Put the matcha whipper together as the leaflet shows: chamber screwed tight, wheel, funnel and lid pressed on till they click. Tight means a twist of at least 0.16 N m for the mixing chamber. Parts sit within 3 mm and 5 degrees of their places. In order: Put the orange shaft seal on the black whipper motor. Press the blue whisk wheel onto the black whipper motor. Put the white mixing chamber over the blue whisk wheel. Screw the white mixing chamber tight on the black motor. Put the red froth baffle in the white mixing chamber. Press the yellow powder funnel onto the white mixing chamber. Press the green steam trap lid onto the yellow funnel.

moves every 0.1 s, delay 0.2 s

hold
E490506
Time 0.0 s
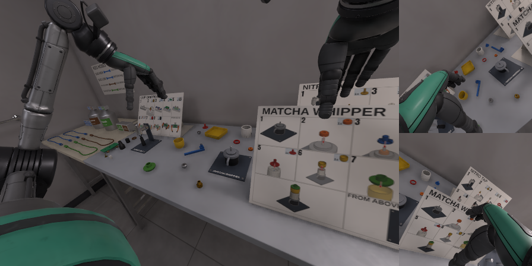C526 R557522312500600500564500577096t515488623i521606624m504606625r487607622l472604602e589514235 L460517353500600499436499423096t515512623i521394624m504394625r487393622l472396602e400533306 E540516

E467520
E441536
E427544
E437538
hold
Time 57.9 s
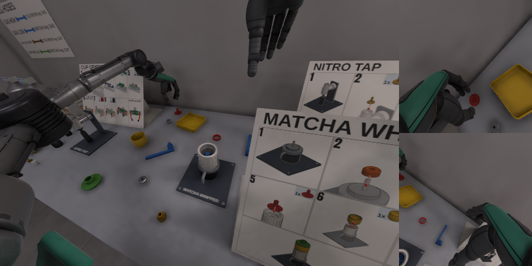C539 R529517327500600500538500593096t515488623i521606624m504606625r487607622l472604602e583509263 L464569405500600499443500418032t515477624i524429626m506430625r490460566l479461560e417529309 E522527

L501523512501484501500
L500517505501490501500
L500507501
hold
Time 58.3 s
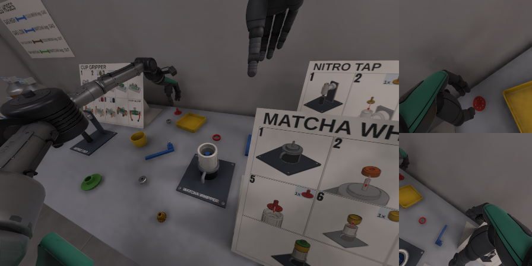C539 R529517327500600500537500593096t515488623i521606624m504606625r487607622l472604602e583509263 L465576410500600500462500407032t515477624i524429626m506430625r490460566l479461560e421530311 E522527

hold
hold
hold
hold
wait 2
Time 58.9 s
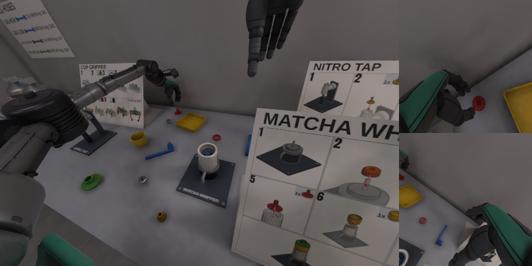C539 R529517327500600500537500593096t515488623i521606624m504606625r487607622l472604602e583509263 L465577410500600500463500407032t515477624i524429626m506430625r490460566l479461560e421530311 E522527

L499508502t500495500i500506499m500504500
L499517504e505504503
L499523505m500504500e506506503
L499522504500500500500i500501500m500501500
L499519502t500493498i499503499m500503499r500500498l500500499
L500514500t500497500i500504500m500504500r499500500l500501500
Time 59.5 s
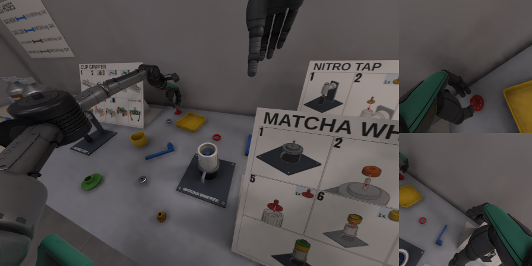C539 R529517327500600500538500593096t515488623i521606624m504606625r487607622l472604602e583509263 L465583412500600500463500407023t515472624i524435625m506434625r490460566l479461560e423533311 E522527

Lt500497501r499500500
L500502499m500503501r500500501
Lt500499500i500499500m500501500
Lt500492498i499504499m500504499r500499498l500499498
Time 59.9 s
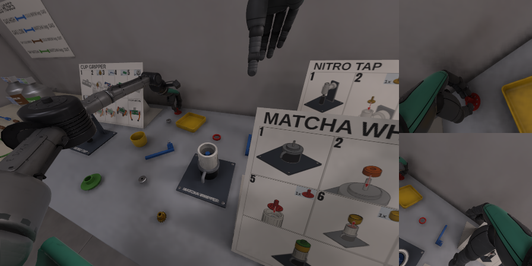C539 R529516327500600500537500593096t515488623i521606624m504606625r487607622l472604602e583509263 L465588412500600500463500407016t515469624i524439625m506437625r490460566l479461560e423534311 E522527

L500500500t500495499i500504500m500504500r500499500l500499500
Lt500497500i500503500r500500501
Lt500503501i500497501m500504501
Lm500505500
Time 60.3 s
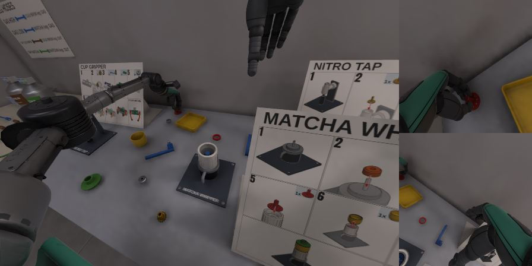C539 R529516327500600500537500593096t515488623i521606624m504606625r487607622l472604602e583509263 L465588412500600500463500407008t515464624i524441625m506442625r490459566l478461559e423534312 E522527

Lm500505500
Lm500505500
Lt500493498i500504499m500502499r500500499l501500499
Lt500497500i500503500m500502500l501500500
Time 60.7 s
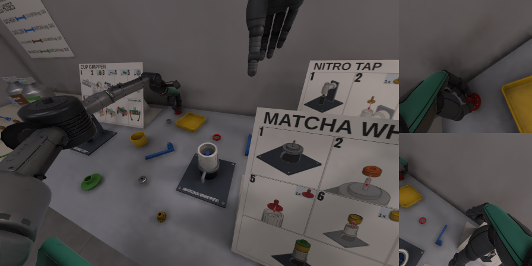C539 R529516327500600500537500593096t515488623i521606624m504606625r487607622l472604602e583509263 L465588412500600500463500407009t515467624i523438626m506447625r490460567l478461560e423534311 E522527

L500497499t500495500i500505500
L500486498500501500500t500499500i500501500m500501500
L502474495500504500500t501492497i499504498m500503498r500500498l500500499
L507465483500508500500t502486494i499506497m499506496r500500497l500500497
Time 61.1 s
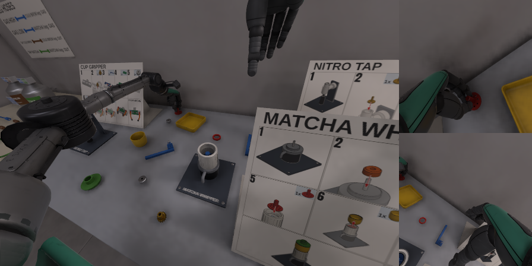C539 R529516327500600500537500593096t515488623i521606624m504606625r487607622l472604602e583509263 L465586412500600500462500407004t515463625i524441626m506449625r490460566l479461559e423534311 E522527

L512464468500512500500t502486494i499508497m499506496
L516469456500515500500i499510496m499506497r500500497l501500497e466488482
L519477450499515499500t502489496r500500497e469491483
L521482447499515499500l501499498e472495483
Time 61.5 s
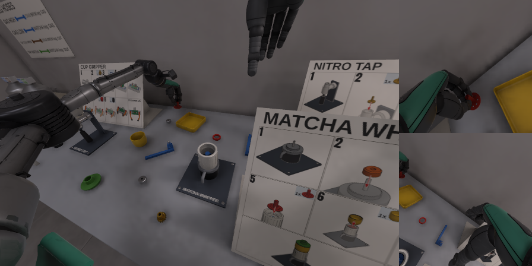C539 R529516327500600500537500593096t515488623i521606624m504606625r487607622l472604602e583509263 L469573401499600501449500414000t515460623i524440625m505452623r490460563l479461556e413529307 E522527

L521484447499515500500t503488496i498509497r500500497l500500498e475497482
L521484446499516500500l500500498
L521484446499516500500
L521486446499515500500r500499498l500499498
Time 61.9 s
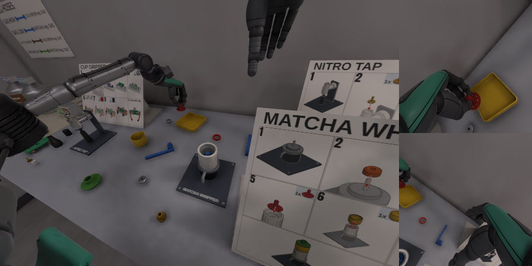C539 R529517327500600501537500593096t515488623i521606624m504606625r487607622l472604602e583509263 L477567380500600501432501427000t514460623i524441625m505453623r490460559l479460554e403528300 E522527

L521485447499515500500
L521485447499516500500
L521485446499516500500r500499499l500499499
L521484446499515499500
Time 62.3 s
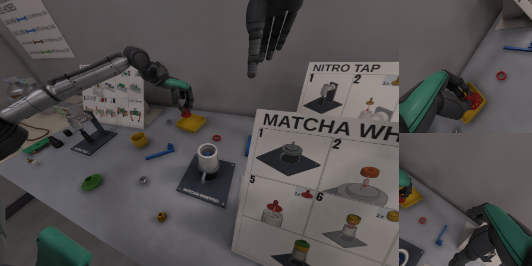C539 R529517327500600500538500593096t515488623i521606624m504606625r487607622l472604602e583510263 L485561358499600501418500443000t515460623i524441625m505453623r490459558l479459552e397528295 E522527

L521485446498515500500
L522485446498516500500t504488496i497510497r499499499e498493498
L522485446499516500500
L522487446499515500500
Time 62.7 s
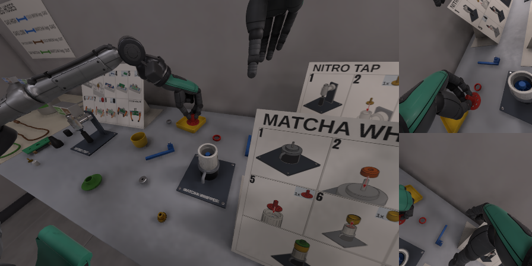C539 R529517327500600500537500593096t515488623i521606624m504606625r487607622l472604602e583510263 L493555336499600501408500462000t515460623i524440625m505453623r490458557l478458551e396527294 E522527

L521494447499515500500
L517507458499513500500
L511519472499510499500
L505517486
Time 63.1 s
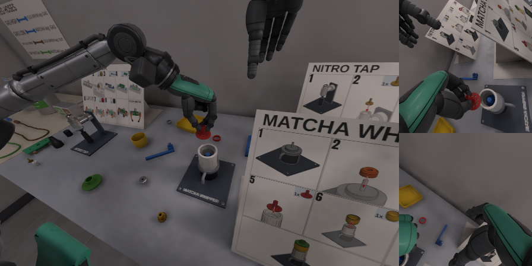C539 R529517327500600500538500593096t515488623i521606624m504606625r487607622l472604602e583510263 L501553316499600501402499481000t515461623i523440626m505453623r490458556l478458551e397525295 E522527

L501507495499502500500
hold
hold
L497502503499500497500
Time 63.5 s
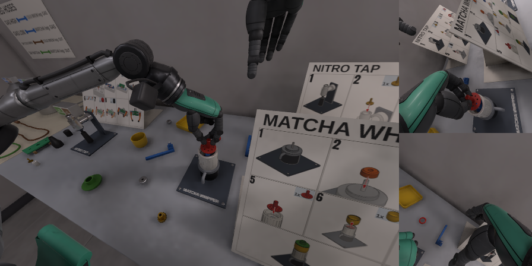C539 R529517327500600500538500593096t515488623i521606624m504606625r487607622l472604602e583510263 L502557313499600500401499486000t515461623i523440626m505453623r490458556l478458551e397527295 E522527

L494504505499500496500
L494506504
L498506501500500499500
L500506500
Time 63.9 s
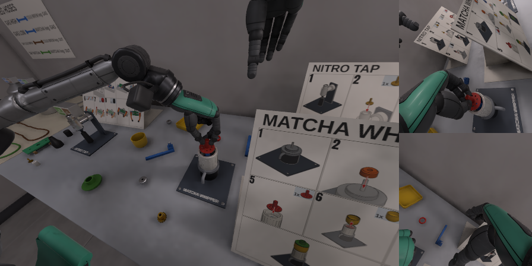C539 R529517327500600500538500593096t515488623i521606624m504606625r487607622l472604602e583510263 L500559314503600499401503486000t515461623i523440626m505453623r490458556l478458551e395528292 E522527

L501506500
L500505500
L500505499
hold
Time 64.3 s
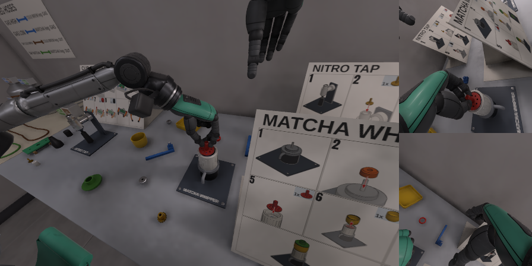C539 R529517327500600500538500593096t515488623i521606624m504606625r487607622l472604602e583510263 L500561314503600499401503486000t515461623i523440626m505453623r490458556l478458551e394529292 E522527

hold
hold
L499495499i499512496r500499499
L499490499
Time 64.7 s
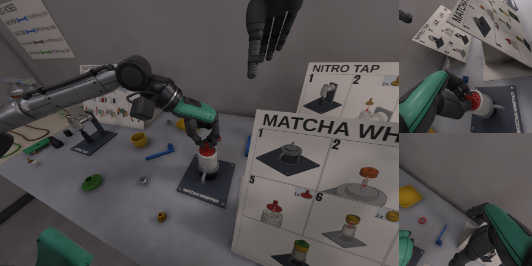C539 R529517327500600500538500593096t515488623i521606624m504606625r487607622l472604602e583510263 L500562314503600499401503486000t515460623i523440626m505453623r490458556l478458551e394529292 E522527

L500491500
L501495500
hold
hold
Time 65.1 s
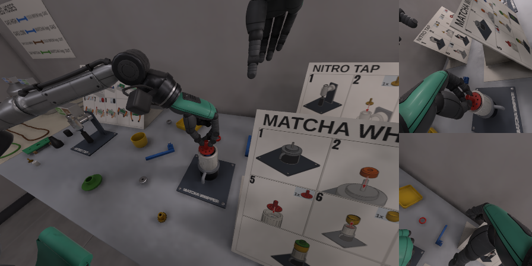C539 R529517327500600500538500593096t515488623i521606624m504606625r487607622l472604602e583510263 L500559314503600499401503486000t515460623i525441626m505453623r490457556l478458551e394528292 E522527

L500500501500500499500
L501500501499500499500
L500501501499500499500
L500502500
L500504500
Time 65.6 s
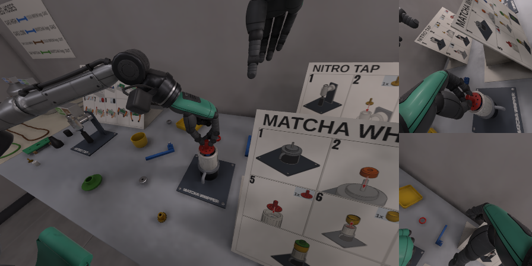C539 R529517327500600500538500593096t515488623i521606624m504606625r487607622l472604602e583510263 L501559314504600498401504486000t515460623i525441626m505453623r490457556l478458551e394529292 E522527

L500505500
L500505500
L500505500
hold
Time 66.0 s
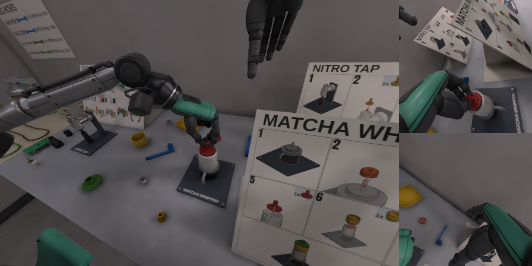C539 R529517327500600500538500593096t515488623i521606624m504606625r487607622l472604602e583510263 L501561314505600498401504486000t515460623i525441626m505453623r490457556l478458551e394529292 E522527

hold
hold
L500504500t502494498i498506498m500502499
L500507500t500499500i500501500m500501500
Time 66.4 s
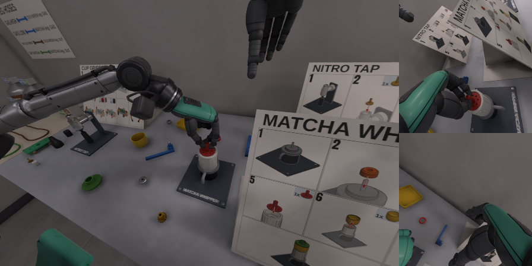C539 R529517327500600500538500593096t515488623i521606624m504606625r487607622l472604602e583510263 L501562314505600498401504486000t515460623i525441626m505453623r490457556l478458551e394529292 E522527

L500507499t500501500i500499500m500499500
Lt500502500i500499500m500498500
Lt500502500i500498500m500497500
Lt500503500i500497500m500497500
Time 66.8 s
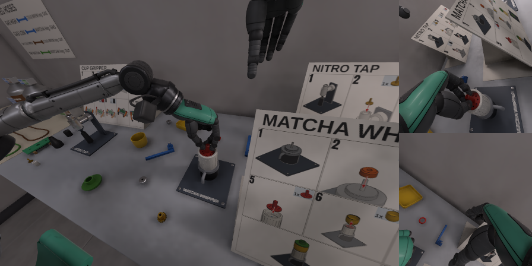C539 R529517327500600500538500593096t515488623i521606624m504606625r487607622l472604602e583510263 L501564314505600498401504486001t515462624i525439626m505453623r490457556l478458551e394530292 E522527

Lt500509500i500493499m500486501r500501504l500501502
Lt500509501m500484502l501502505
Lt500508501i499497500m501486502r500502507l500501504
hold
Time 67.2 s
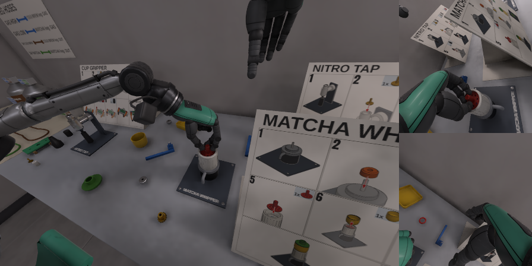C539 R529517327500600500538500593096t515488623i521606624m504606625r487607622l472604602e583510263 L501564314505600498401504486014t515467624i525434625m505444624r490458558l478459552e394530292 E522527

Lm501497500r500500503l500500502
Lt500504500r500500502
Lr500500502
Lr500500502l500500502
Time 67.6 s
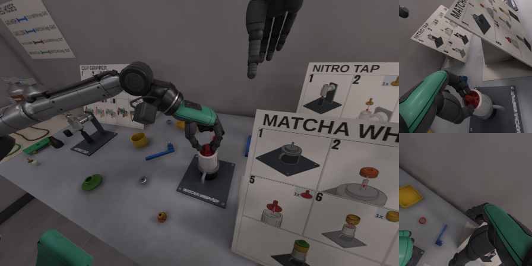C539 R529517327500600500538500593096t515488623i521606624m504606625r487607622l472604602e583510263 L501564314505600498401504486024t515472624i524433626m506433625r490459563l478460557e394530292 E522527

Lt500504501r500500502
hold
hold
L499488500
L496476502t500505500i500497499m500497500l501501501e500491500
